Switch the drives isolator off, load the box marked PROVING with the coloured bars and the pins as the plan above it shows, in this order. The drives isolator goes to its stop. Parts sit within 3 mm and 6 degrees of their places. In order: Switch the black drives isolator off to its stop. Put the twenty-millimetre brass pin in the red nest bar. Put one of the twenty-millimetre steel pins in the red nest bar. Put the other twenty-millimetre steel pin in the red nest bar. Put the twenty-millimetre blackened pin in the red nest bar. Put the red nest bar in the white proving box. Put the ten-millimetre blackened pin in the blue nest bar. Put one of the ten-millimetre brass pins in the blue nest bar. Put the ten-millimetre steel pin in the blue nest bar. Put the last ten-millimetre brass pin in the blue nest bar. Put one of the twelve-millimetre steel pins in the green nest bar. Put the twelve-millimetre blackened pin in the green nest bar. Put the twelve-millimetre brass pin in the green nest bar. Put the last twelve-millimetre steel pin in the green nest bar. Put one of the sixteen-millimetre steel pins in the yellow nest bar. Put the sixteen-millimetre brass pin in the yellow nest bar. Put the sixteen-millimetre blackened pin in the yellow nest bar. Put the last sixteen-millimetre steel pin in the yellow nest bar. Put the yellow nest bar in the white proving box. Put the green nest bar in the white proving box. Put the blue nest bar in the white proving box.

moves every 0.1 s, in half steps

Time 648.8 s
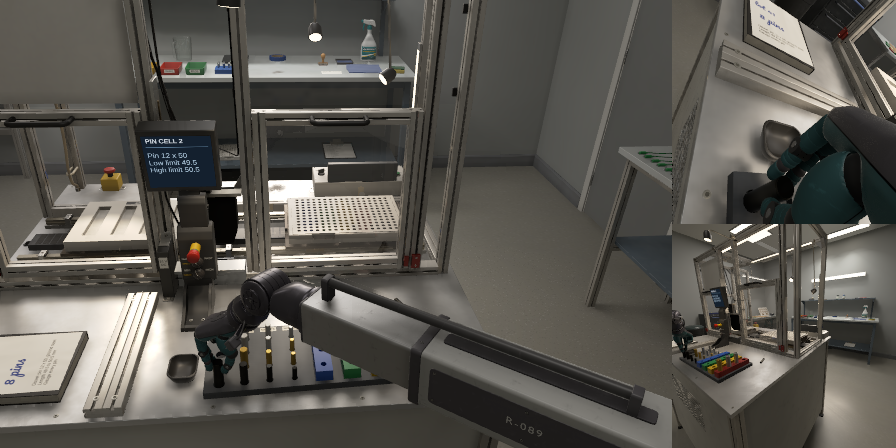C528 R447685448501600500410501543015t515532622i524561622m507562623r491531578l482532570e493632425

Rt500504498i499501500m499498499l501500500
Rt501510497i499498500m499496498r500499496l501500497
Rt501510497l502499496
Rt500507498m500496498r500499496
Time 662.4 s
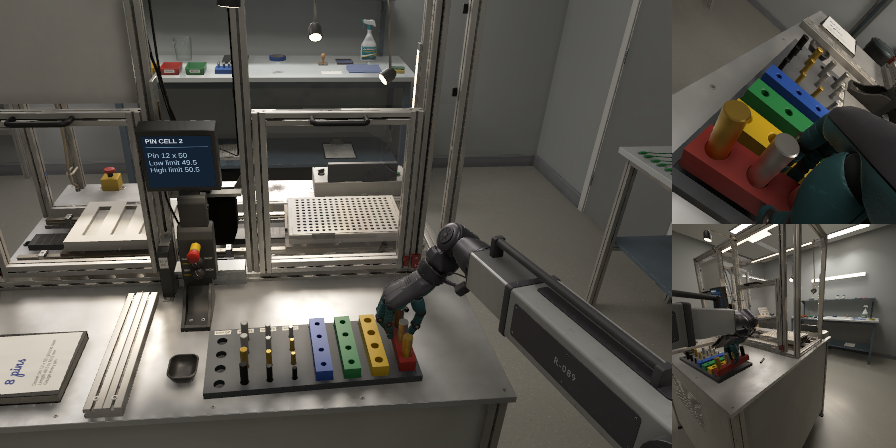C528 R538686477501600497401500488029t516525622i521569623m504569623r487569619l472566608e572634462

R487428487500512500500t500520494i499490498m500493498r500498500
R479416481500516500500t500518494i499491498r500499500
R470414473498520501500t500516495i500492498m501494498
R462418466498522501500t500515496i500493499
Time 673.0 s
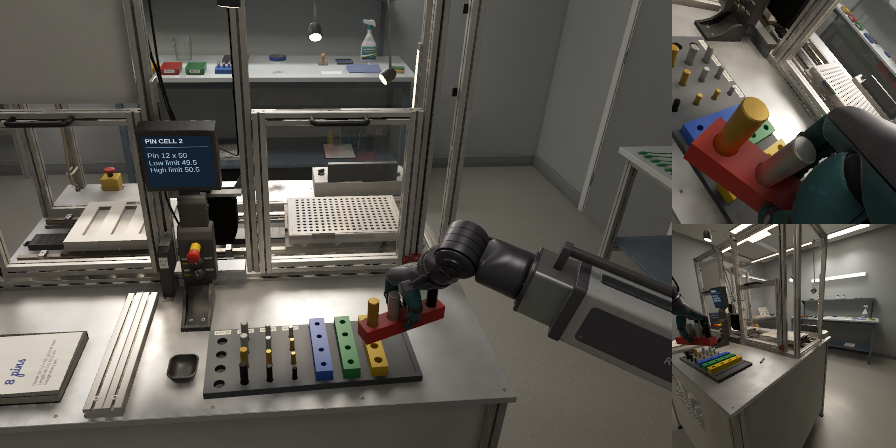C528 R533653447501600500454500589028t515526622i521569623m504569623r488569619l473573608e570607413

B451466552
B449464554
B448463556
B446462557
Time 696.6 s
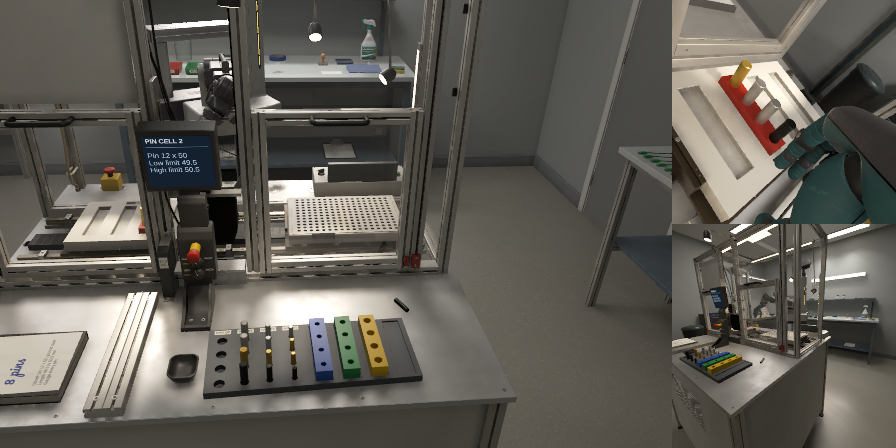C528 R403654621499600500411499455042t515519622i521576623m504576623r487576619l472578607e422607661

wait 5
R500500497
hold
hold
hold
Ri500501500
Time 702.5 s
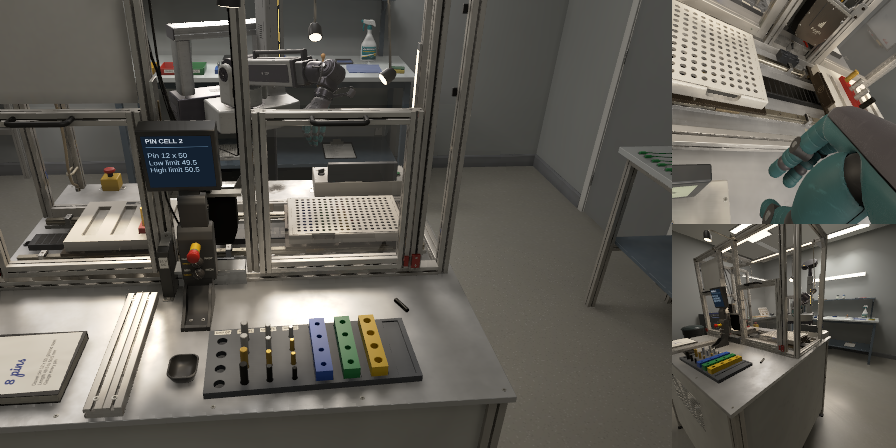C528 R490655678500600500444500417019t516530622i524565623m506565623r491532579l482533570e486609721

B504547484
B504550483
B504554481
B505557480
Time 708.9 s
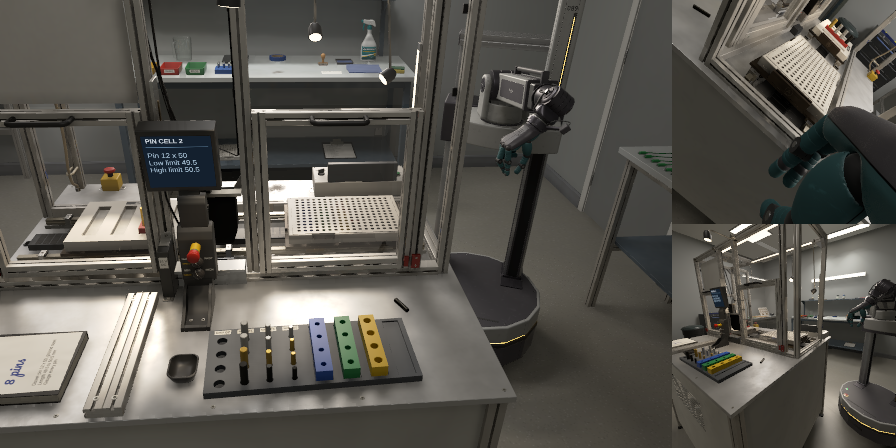C528 R635655620500600500401500485019t516530622i524565623m506565623r491532579l482533570e663609652

B549550466
B550551466
B551552466
B552552465
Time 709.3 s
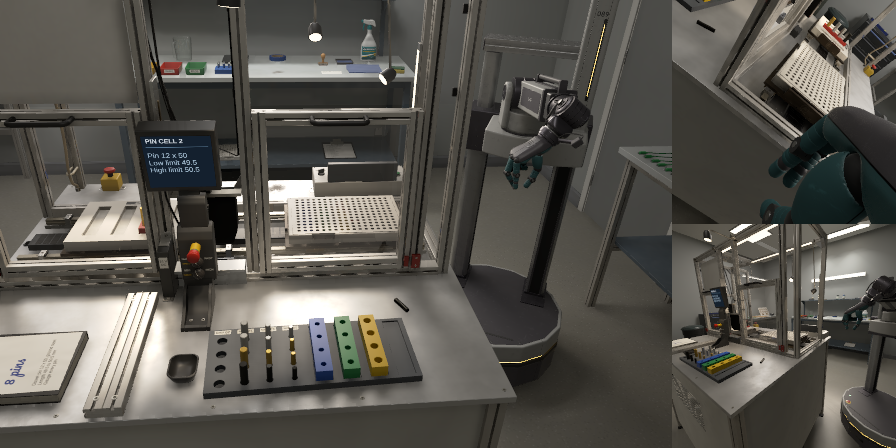C528 R634655599500600500400500494019t516530622i524565623m506565623r491532579l482533570e665609625

B552553464
B553553464
B553554464
B554554463
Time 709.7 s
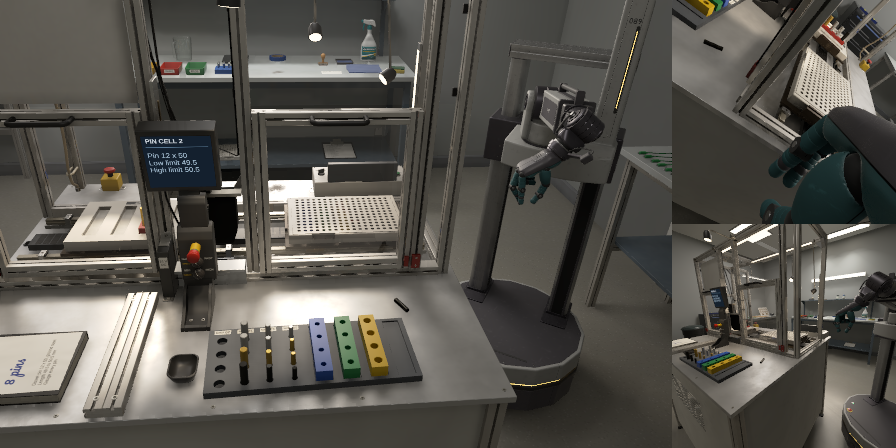C528 R630655572500600500400500506019t516530622i524565623m506565623r491532579l482533570e664609597

B554554463
B554555464
B554555464
B554554463
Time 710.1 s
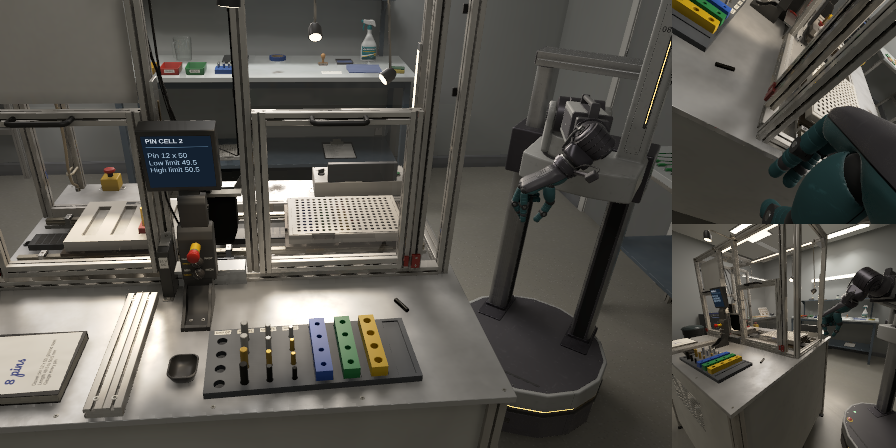C528 R624655547500600500401500517019t516530622i524565623m506565623r491532579l482533570e661609569

B553554463
B553554464
B553553464
B552553464
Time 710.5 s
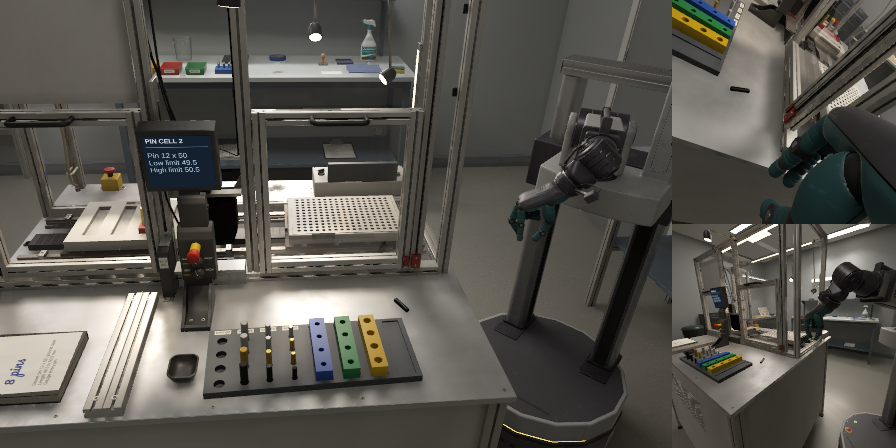C528 R615655524500600500404500528019t516530622i524565623m506565623r491532579l482533570e654609541

B551552465
B551551466
B550551466
B549550467
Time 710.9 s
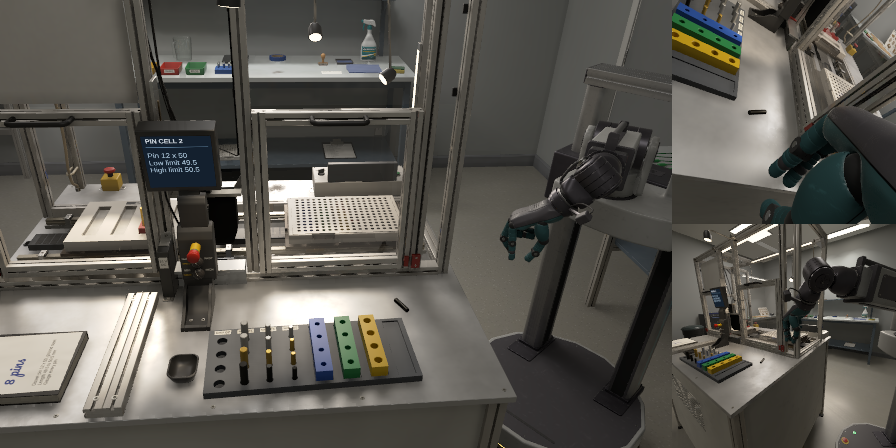C528 R604655503500600500407500538019t516530622i524565623m506565623r491532579l482533570e644609516

B547548468
B546547468
B545546469
B544545470
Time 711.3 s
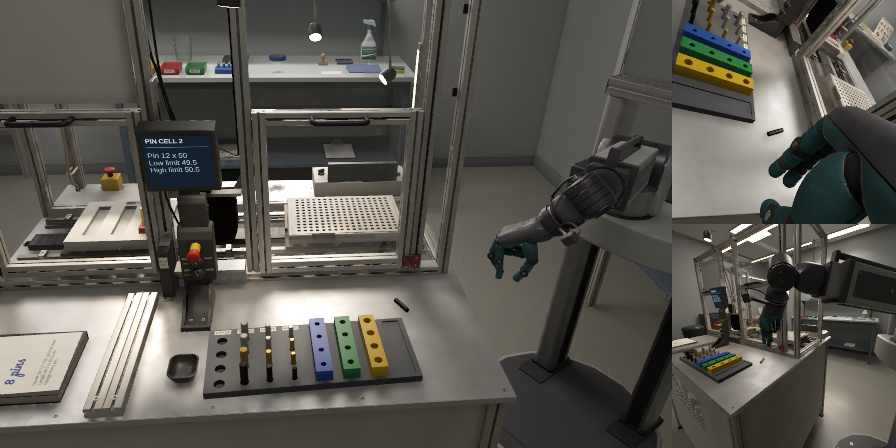C528 R593655486500600500411500545019t516530622i524565623m506565623r491532579l482533570e633609494

B543544471
B541542472
B539540473
B537539474
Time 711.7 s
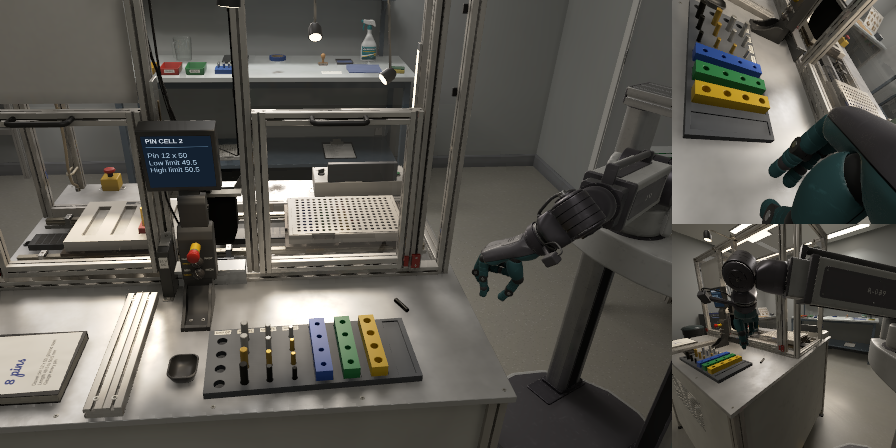C528 R580655469500600500416500554019t516530622i524565623m506565623r491532579l482533570e622609475

B536537476
B534535477
B532533478
B530531479
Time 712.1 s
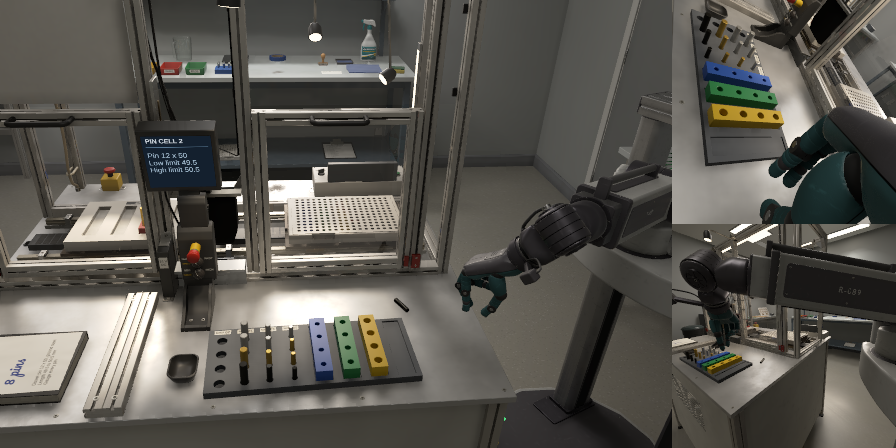C528 R570655458500600500419500559019t516530622i524565623m506565623r491532579l482533570e611609460

B528529481
B526527482
B524525483
B521523485
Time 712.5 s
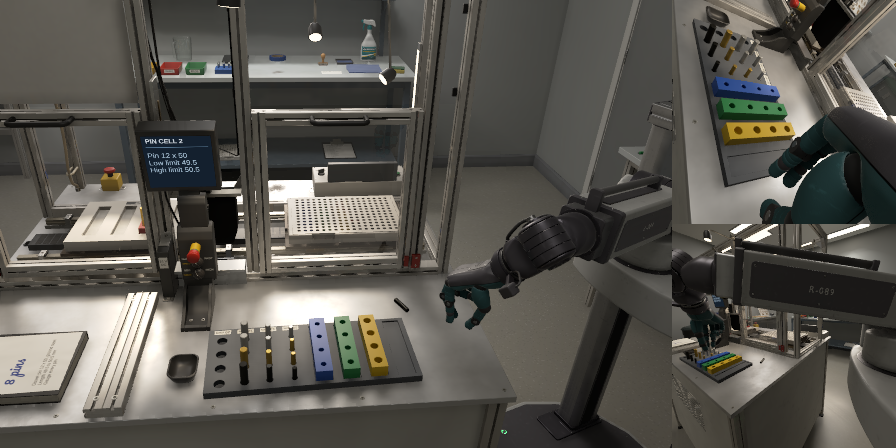C528 R559655448500600500423500564019t516530622i524565623m506565623r491532579l482533570e602609449

B519520487
B517518488
B515516490
B512513492
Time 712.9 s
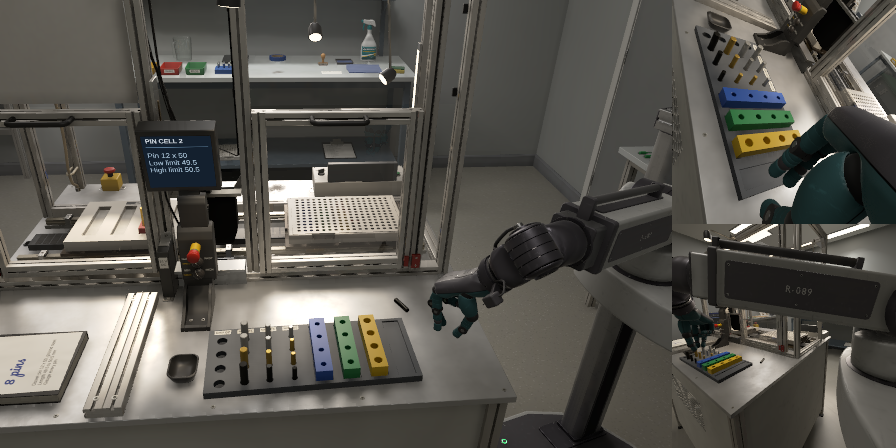C528 R553655443500600500426500567019t516530622i524565623m506565623r491532579l482533570e596609442

B510510493
B508508494
B506506496
B503504498
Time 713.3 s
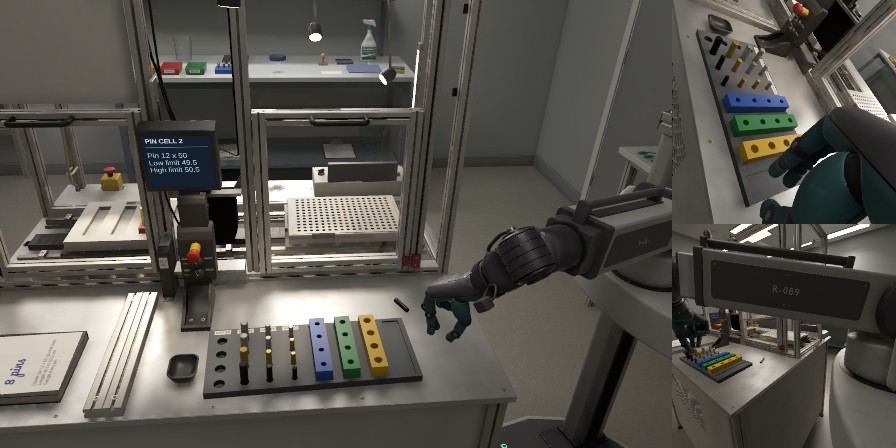C528 R550655440500600500427500568019t516530622i524565623m506565623r491532579l482533570e593609438

hold
hold
hold
hold
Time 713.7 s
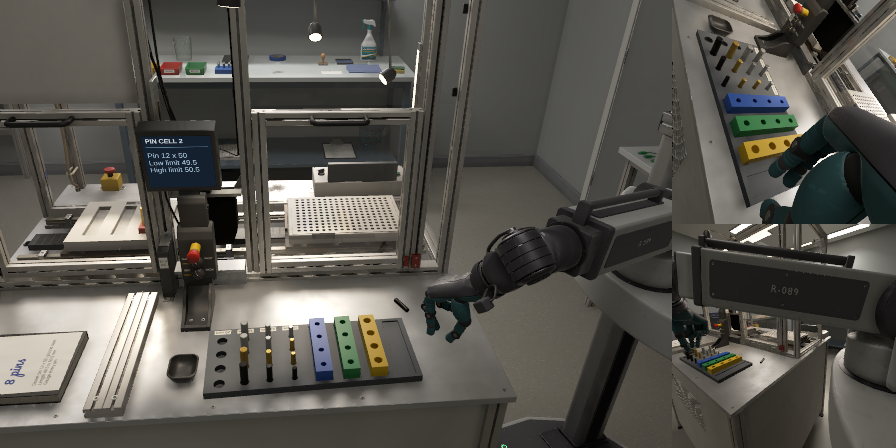C528 R550655440500600500427500568019t516530622i524565623m506565623r491532579l482533570e593609438

R478508505
R456516509t499501500i500497499m500499500
R430524512500498500500t499500500i500498500m500501500
R413528516t501508498i499494499m500496499r500499498l500499499
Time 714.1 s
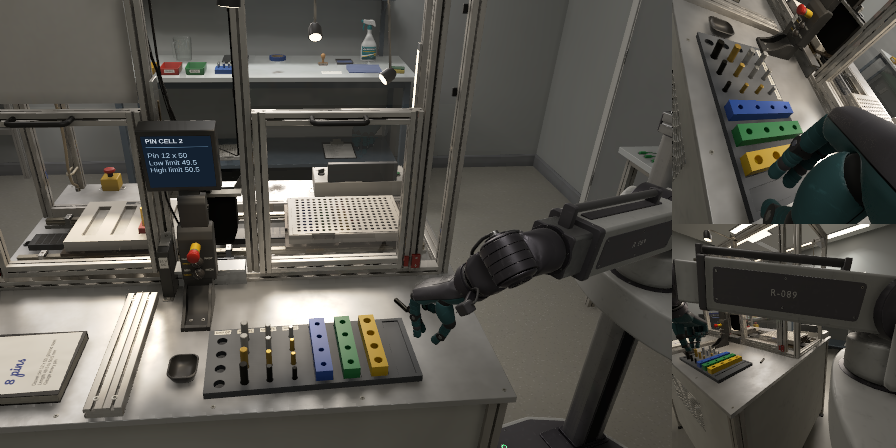C528 R542658442500600501427500568018t515531622i524562623m506565623r491532579l482533570e585611439

R407532518t500500501i500501500m500499500r500500499l500500501
R405534519500498500500t500501500i500501500l500500501
R404534518t501511496i500494498m500495498r500499497l501500499
R406534517t500500501i500499500m500500501r500500499l500500501
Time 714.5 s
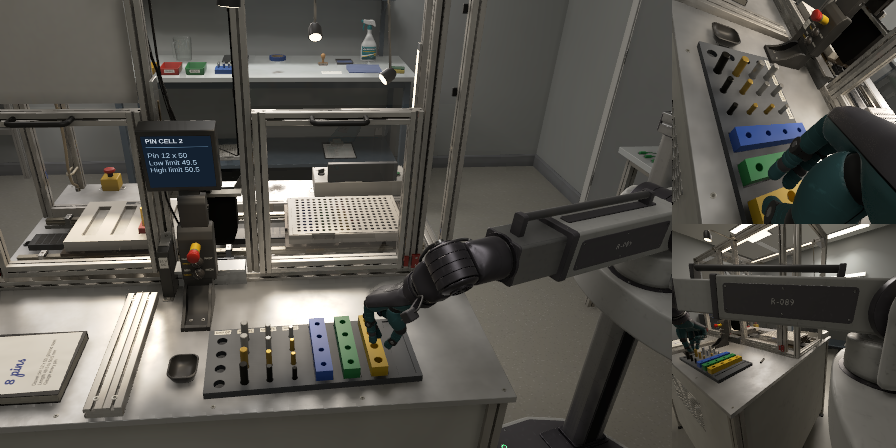C528 R522665446501600501426500567010t515536621i523560622m506562622r491531578l482532570e566616441

R407534518500498503500t500501500m500499500l500500501
R407536518t501507498i499498500m500496499r500499497l501500499
R407538518t500498500i500502500m500501500r501500500l501501501
R408540517500498500500t499495502m500501501r500500501
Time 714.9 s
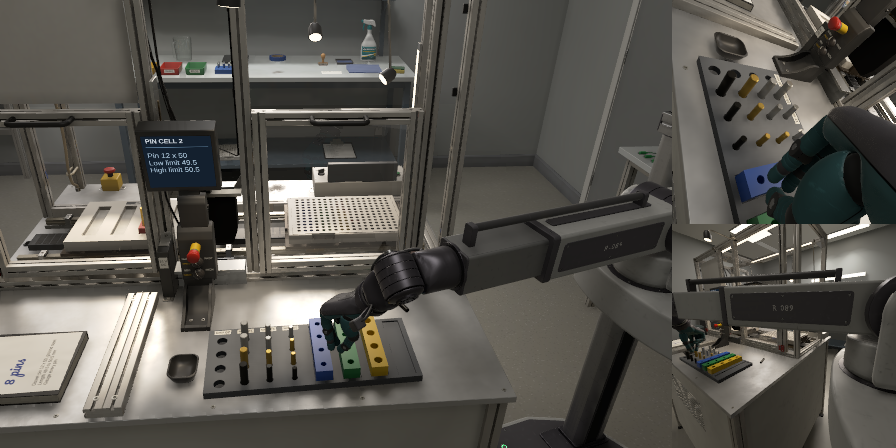C528 R502673450501600500425500566003t516541620i523559622m506559622r491531577l482532569e548623443

R411544517
R417546515500498503500l500500501
R438546512500498503500t500499500
R461538508r500500499
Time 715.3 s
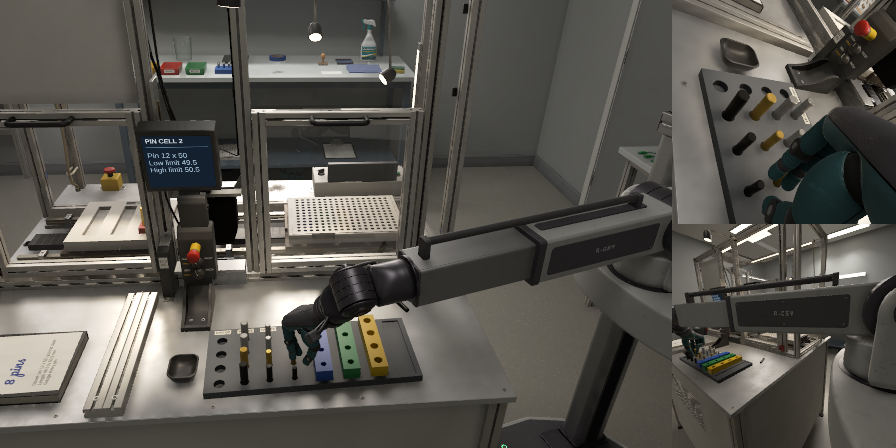C528 R485683453501600500424501565013t515534622i523562623m506561623r491531579l482532571e532631446

R483522504
hold
hold
hold
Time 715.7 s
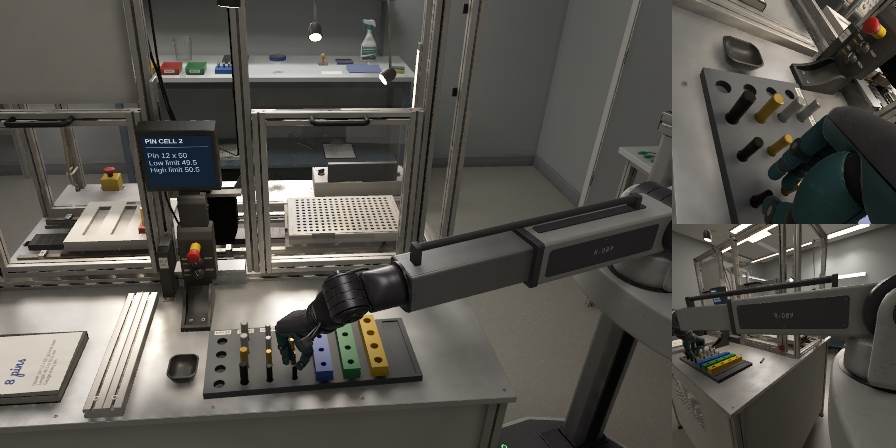C528 R483686453501600500424500565013t515534622i523562623m506561623r491531578l482532571e530634446

R498500501
R500506500
R503518500
R503524500t500503500i500496499m500496500
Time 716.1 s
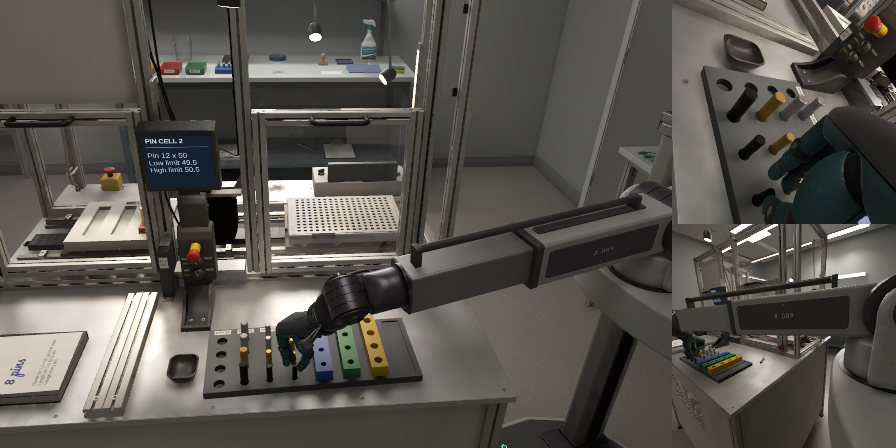C528 R483687453500600500424500565013t515534622i523562623m506561623r491531578l482532571e530635446

R501526502t500505500i500495499m500495500
R500520500i500497499m500495500
R498512501t500504500m500495500
Rt500499500i500497499m500495500
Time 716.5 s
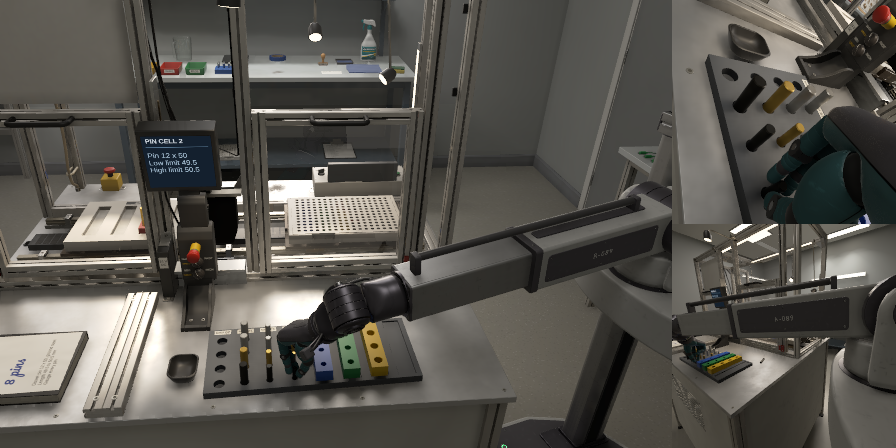C528 R484692453500600500424500565004t515538622i523558622m506556623r491531578l482532571e530639446

Rt500502499i500499500m500499499
Rt501507497i500498499m500499498r500499497l501500498
Rt501510496r500499496l502499496
Rt501508497i499497499m500498499r500499496
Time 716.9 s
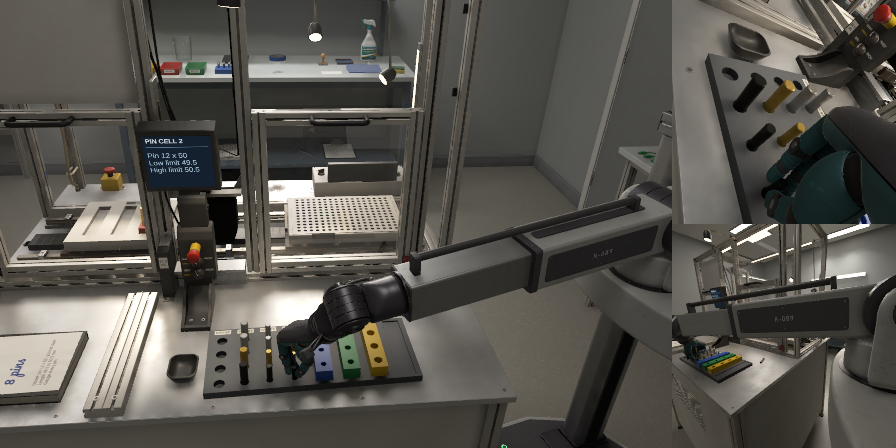C528 R484692453500600500424500565001t515540621i524558622m506555622r491531576l482532568e530639446

Rt500503499m500499500r500499496l502499496
Rr500499496l501499496
Rr500499496
R500500500t501503499r500499496l500500498
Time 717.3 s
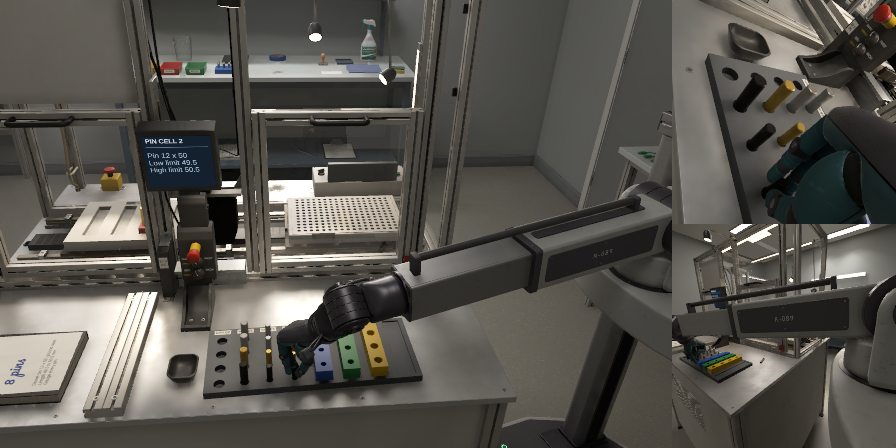C528 R484692453500600500424500565002t515539621i523558622m506554622r492530572l483530563e530639446

hold
R500500500
Rr500500497
hold
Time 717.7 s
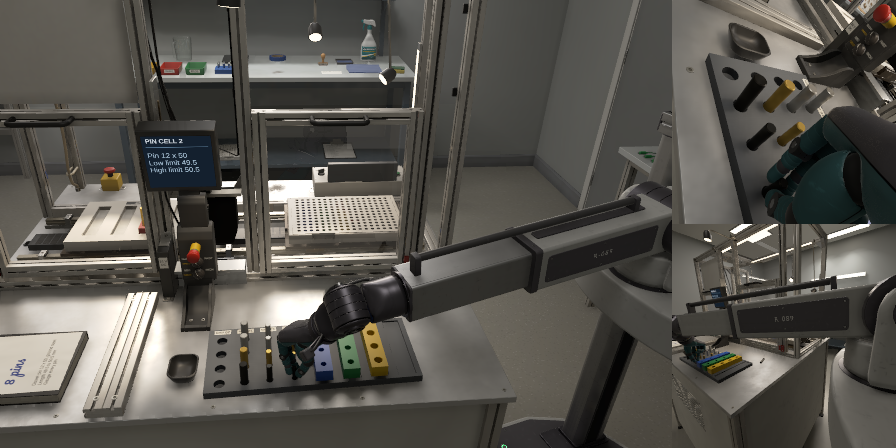C528 R484692453500600500424500565002t515539621i523558622m506554622r492529570l483531562e531639446

hold
R500486500
R501470502
R508454504
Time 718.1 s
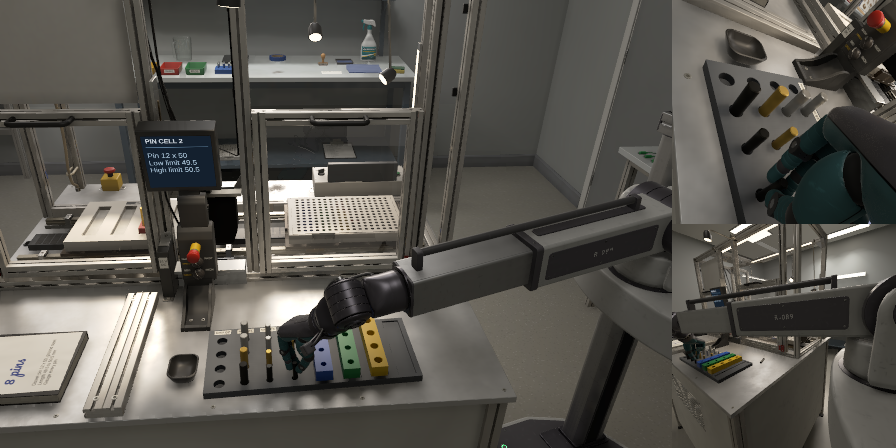C528 R484688453500600500424500565002t515539621i523558622m506554622r492529569l483531561e531636446

R521446507
R543448512
R559456516500498500500
R555478517
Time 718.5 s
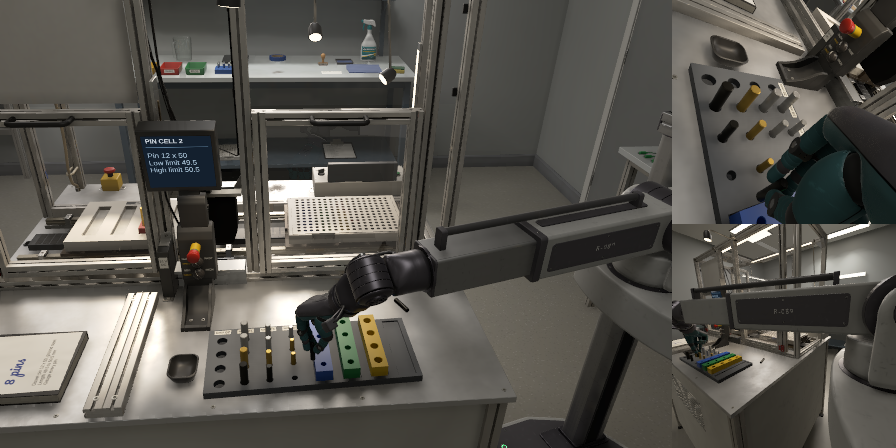C528 R494677456500600500424500565002t515539621i523558622m506554622r492529569l483531561e540627448

R538496513t500504498i499496499r500500497l501500500
R519504508t500503499l501500499
Rl501500500
Ri500497499
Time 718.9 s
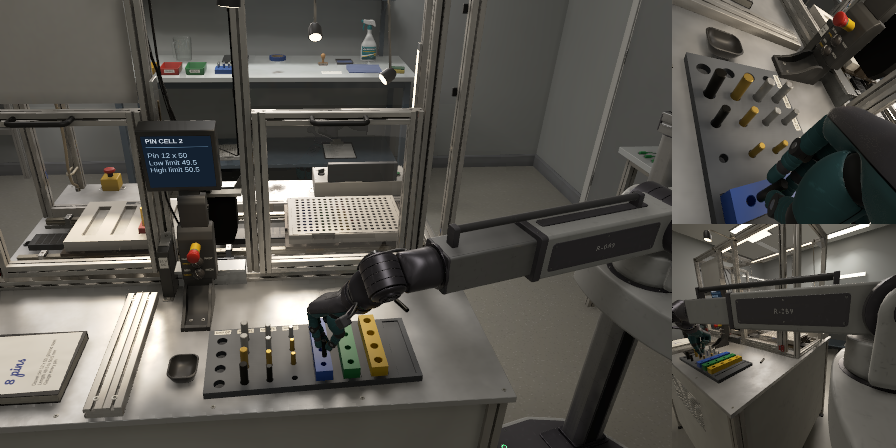C528 R498678457500600500424500565002t515539621i523558622m506554622r492529568l483530560e545627450

hold
R498502501
R498508501
R497516503
